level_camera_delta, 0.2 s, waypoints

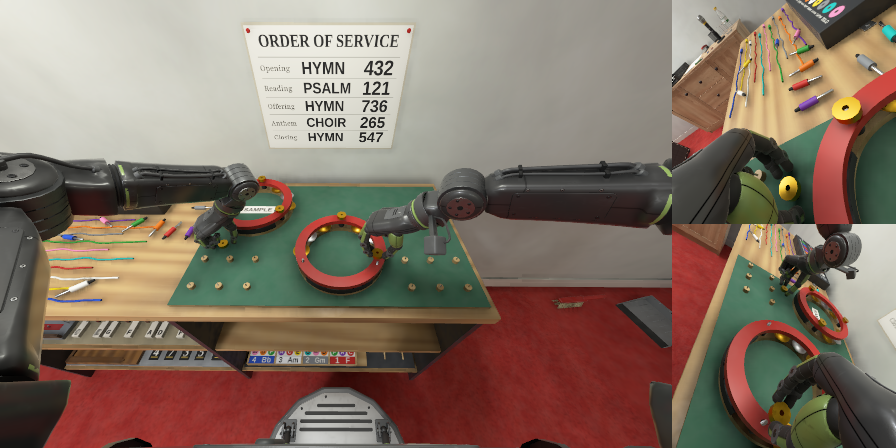R 97 416 312, -1 100 0, -91 -1 42, 18, tips 13 30 124, 23 63 125, 6 65 126, -10 43 56, -22 42 51. L -317 485 402, 0 100 -1, 98 0 19, 38, tips 15 -20 124, 24 -73 125, 6 -73 125, -10 -40 66, -21 -39 59. Base. Head 0 46. Camera 515, 0 72 70, 100 0 0

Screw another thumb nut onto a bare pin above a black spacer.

R500499501500483500485t500511497i499496498m500491497r500500500l500500500 L500500500500500500501t500501500i499500500m500500500r500500500l500500500 B500500500
